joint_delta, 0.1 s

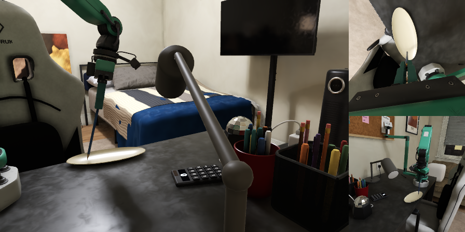R joints -16 8 119 68 28, 296 82 161, -25 -7 -97, -21 -97 12, 6. Camera 133 -602 300, 50 83 -25, 85 -52 -2

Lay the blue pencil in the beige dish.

R528530477469471501
